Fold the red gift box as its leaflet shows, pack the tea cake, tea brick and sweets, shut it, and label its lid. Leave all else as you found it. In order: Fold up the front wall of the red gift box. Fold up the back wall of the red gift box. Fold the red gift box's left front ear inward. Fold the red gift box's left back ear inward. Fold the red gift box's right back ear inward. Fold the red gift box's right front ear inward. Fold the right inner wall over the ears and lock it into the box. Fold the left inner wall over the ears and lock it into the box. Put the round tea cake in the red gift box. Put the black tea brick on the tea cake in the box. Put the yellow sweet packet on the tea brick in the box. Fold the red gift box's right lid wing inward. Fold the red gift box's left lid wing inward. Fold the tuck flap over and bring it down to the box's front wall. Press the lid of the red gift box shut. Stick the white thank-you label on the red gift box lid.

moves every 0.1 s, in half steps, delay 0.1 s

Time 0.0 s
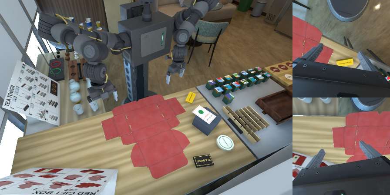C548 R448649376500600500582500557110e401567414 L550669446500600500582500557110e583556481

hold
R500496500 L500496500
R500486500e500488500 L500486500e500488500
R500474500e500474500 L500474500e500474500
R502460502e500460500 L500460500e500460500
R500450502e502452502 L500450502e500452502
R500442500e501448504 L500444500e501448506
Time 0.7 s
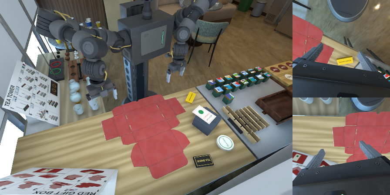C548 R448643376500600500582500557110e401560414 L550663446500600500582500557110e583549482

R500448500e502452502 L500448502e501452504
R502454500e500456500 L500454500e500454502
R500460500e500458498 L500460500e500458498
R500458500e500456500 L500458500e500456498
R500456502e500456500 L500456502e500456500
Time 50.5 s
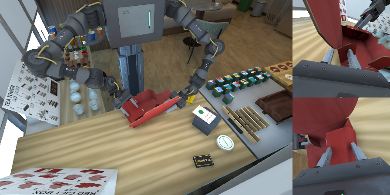C548 R482675385557580479427537443062e383597391 L531682395418522447446500584044e613624474

L545492544498500502500
L517476553497502506500
L484460558495502509540e526488536
L464450560492500513540e520494533
L456448557492500513540
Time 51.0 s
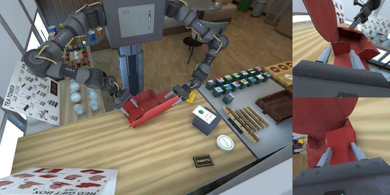C548 R482675385557580479427537443062e383597391 L534675409417516447446500584072e621621484

L452458544494500511538
L447470523495500509500
L437490492
L433508469
L453522472
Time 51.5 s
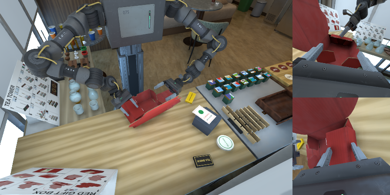C548 R482675385557580479427537443062e383597391 L520670412416508446446500584110e617625482

L480530485
L498526498
L502520500500500500486
L502518500
L500520500500500498472
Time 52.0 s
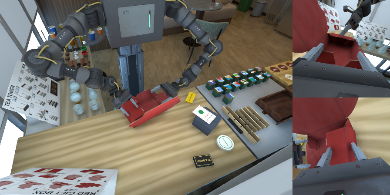C548 R481676385556580478426536443061e383597391 L517674410416507446446500584096e614629481

L500520502
L500516502502500498483
L502518502
L502514502
hold
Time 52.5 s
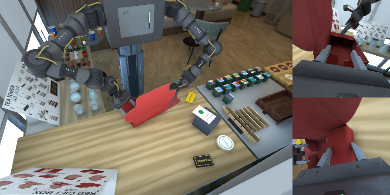C548 R481676385555581478426535443062e384597391 L517675410416507446446501584065e613630480

hold
hold
hold
R504510482497492508500
R504518466492488517495
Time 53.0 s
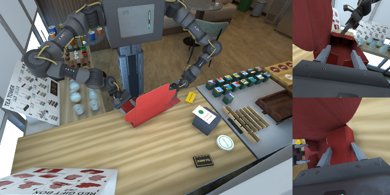C548 R481677384554581478426534442061e385597390 L517676410416507446446501584065e613630481

R500530470486496526500
R494534487484508530485
R490536497484516528500
R488532496485516524488
R487530494487514522500
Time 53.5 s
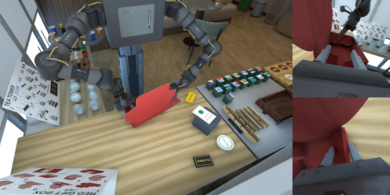C548 R480684380534588466418510443035e400597385 L517676410416507446446501584065e613630481

R487524492489510519490
R483510490492508515481
R479500487492508513487
R480502485492510515500
R486508486490510515500
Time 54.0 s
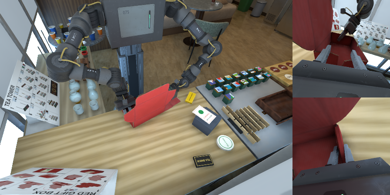C548 R476686379522588458414496449018e410597384 L517675410416507446446501584064e613630481

R493514491492506513500
R495520491
R497526494499502506494
R497532494
R497538494
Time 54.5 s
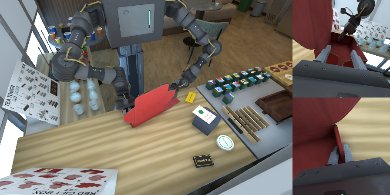C548 R476687379517587455414492450018e414597383 L517675410416507446446501584065e613630481

R497544494
R495546493e511524506
R497540494497504504500e514520502
R499532496
R499534496
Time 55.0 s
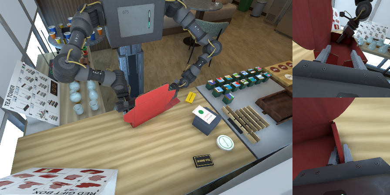C548 R476691379517588456414492450016e414599384 L517675410416507446446501584065e613630480

hold
hold
hold
hold
R501530494
hold
